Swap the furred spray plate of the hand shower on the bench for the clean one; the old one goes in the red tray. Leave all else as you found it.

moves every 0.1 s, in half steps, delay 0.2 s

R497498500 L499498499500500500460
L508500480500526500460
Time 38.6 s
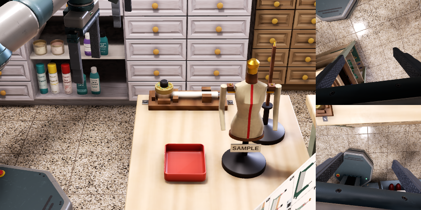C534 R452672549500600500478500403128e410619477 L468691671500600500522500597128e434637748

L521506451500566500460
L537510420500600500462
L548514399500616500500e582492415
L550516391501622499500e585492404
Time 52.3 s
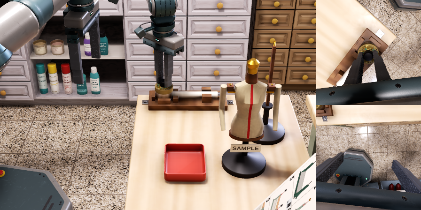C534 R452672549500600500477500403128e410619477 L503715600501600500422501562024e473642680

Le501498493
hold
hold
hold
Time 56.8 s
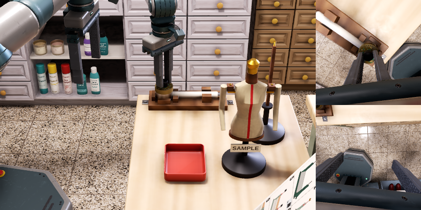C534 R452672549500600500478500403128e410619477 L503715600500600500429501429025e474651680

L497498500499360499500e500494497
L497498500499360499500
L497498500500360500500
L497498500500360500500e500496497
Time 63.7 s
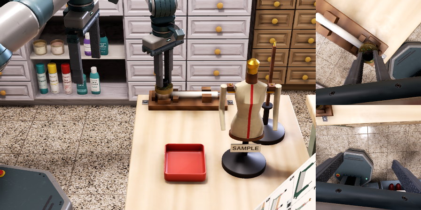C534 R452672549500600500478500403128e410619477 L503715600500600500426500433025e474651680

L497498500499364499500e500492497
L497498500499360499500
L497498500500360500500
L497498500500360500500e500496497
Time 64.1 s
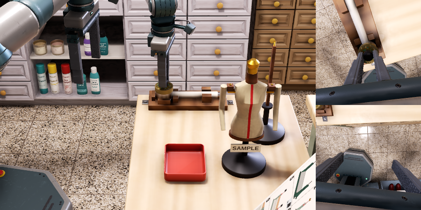C534 R452672549500600500478500403128e410619477 L503715600500600500487500401025e474650680

L497498500500360500500
L499498501499360499500
L499498501500360500500e500496497
L499498501500360500500
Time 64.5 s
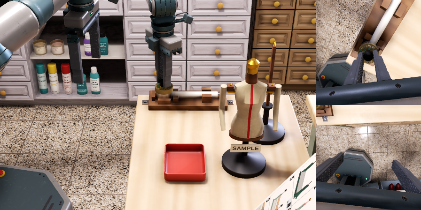C534 R452672549500600500478500403128e410619477 L503715600500600500565500424025e474649680

L497498500500360500500e500490494
L497498500500360500500
L497498500500360500500
L496498502500360500500e500494497
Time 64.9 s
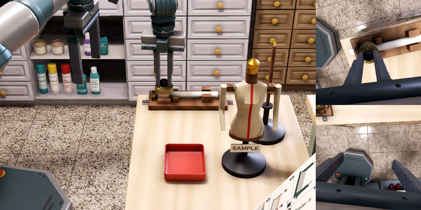C534 R452672549500600500477500403128e410619477 L503715600500600500600500496025e474648680

L496498502500360500500
L496498502500358500500
L496498502500358500500e500492494
L496498502500360500500
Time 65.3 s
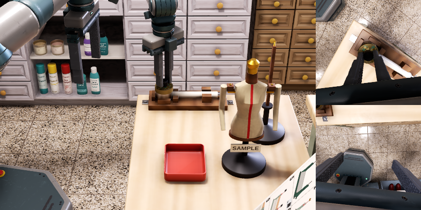C534 R452672549500600500478500403128e410619477 L503715600500600500570500572025e474646680

L496498502500360500500
L496498502500360500500e500490494
L496498502500360500500
L497498500500360500500
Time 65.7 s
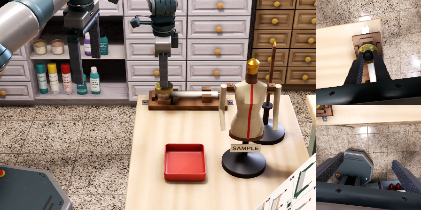C534 R452672549500600500478500403128e410619477 L503715600500600500494500600025e473645681

L497498500500360500500e500490492
L497498500500360500500
L497498500500368500500
L497498500500406500500
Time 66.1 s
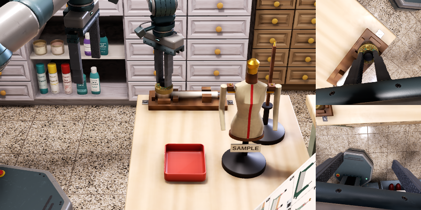C534 R452672549500600500478500403128e410619477 L503715600500600500422500562025e473643680

L497498500500450500500
hold
hold
hold
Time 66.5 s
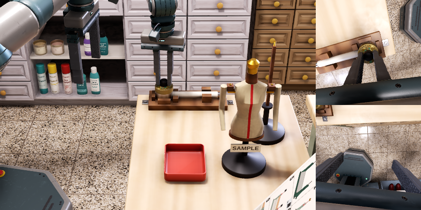C534 R452672549500600500478500403128e410619477 L503715600500600500401500516025e473641680

hold
L497498500500500500510
L497498500500500500508
hold
hold
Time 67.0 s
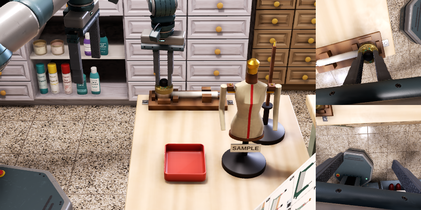C534 R452672549500600500478500403128e410619477 L503715600500600500401500515035e473641680

L499500501500524500500
L499500501500570500500e501508499
L499498501500610500500
L499498501500630500500e501510499
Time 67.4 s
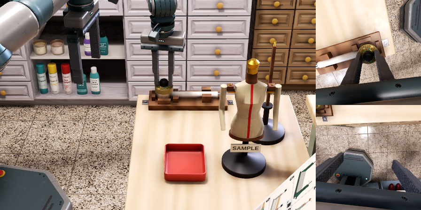C534 R452672549500600500478500403128e410619477 L503715600500600500403500523033e473642680

L497498500500638500500
L497498500500640500500
L499498501500640500500e501510499
L499498501500640500500
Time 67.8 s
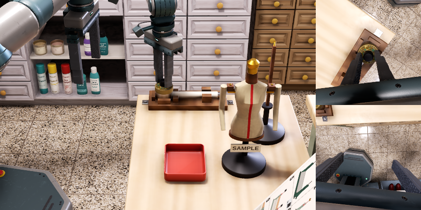C534 R452672549500600500477500403128e410619477 L503715600501600500445500583033e473643680

L499498501500640500500
L497498500500640500500
L499498501500640500500e503512494
L499498501500640500500
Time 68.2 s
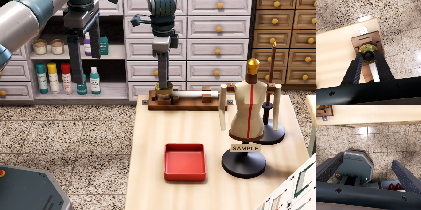C534 R452672549500600500478500403128e410619477 L503715600500600500525500597033e473645681

L499498501501640499500
L497498500501640499500e501510496
L497498500501640499500
L497498500500640500500
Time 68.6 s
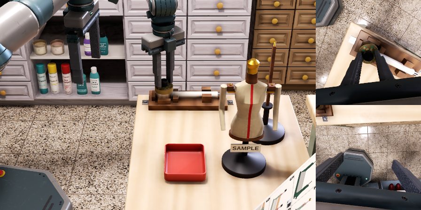C534 R452672549500600500478500403128e410619477 L503715600500600500588500547033e474647681

L499498501500640500500e501508496
L499498501500640500500
L499498501500640500500
L499498501500640500500e501506496
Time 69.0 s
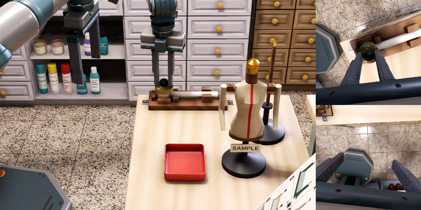C534 R452672549500600500478500403128e410619477 L503715600500600500594500466033e474648680

L499498501500640500500
L499498501500640500500
L497498500500640500500e501510496
L497498500500640500500
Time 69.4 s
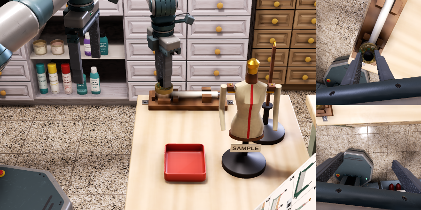C534 R452672549500600500478500403128e410619477 L503715600500600500538500408033e474649680

L497498500500640500500e500502497
L499500501500640500500
L499498501500616500500
L499498501500572500500
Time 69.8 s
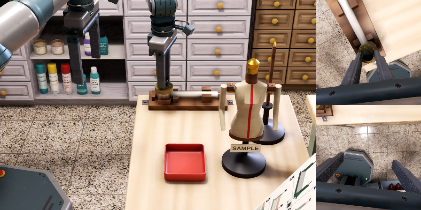C534 R452673549500600500477500403128e410619477 L503715600500600500457500410033e474650680

hold
hold
L499498501500502500467
hold
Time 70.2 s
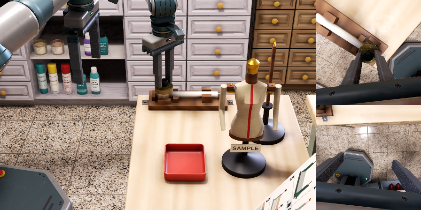C534 R452672549500600500478500403128e410619477 L503715600500600500424500435033e474651680

L497498500
hold
L497498500499474499500
L497498500499430499500
L497498500500390500500e500496497
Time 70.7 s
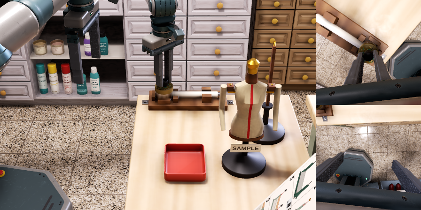C534 R452672549500600500478500403128e410619477 L503715600500600500424500435024e474651680

L497498500500368500500
L497498500499362499500
L497498500499360499500e500492497
L499498501500360500500
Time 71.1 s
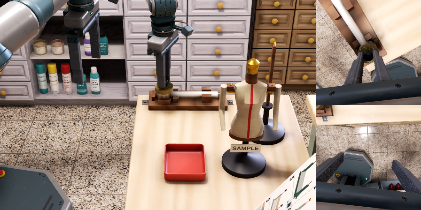C534 R452672549500600500478500403128e410619477 L503715600500600500467500406024e474650680

L499498501500360500500
L499498501500360500500
L499498501500360500500e500494497
L499498501500360500500
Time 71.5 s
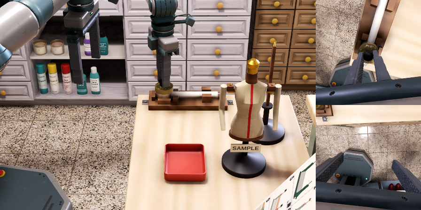C534 R452672549500600500477500403128e410619477 L503715600500600500548500412024e474649680

L499498501500360500500
L497498500500360500500
L497498500500360500500e500492494
L496498502500360500500
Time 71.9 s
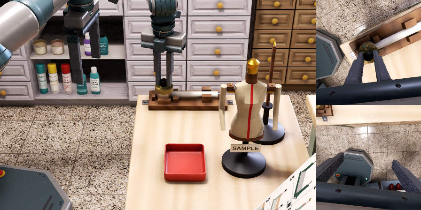C534 R452672549500600500478500403128e410619477 L503715600500600500597500476024e474648680

L496498502500360500500
L496498502500360500500e500490494
L496498502500360500500
L496498502500360500500
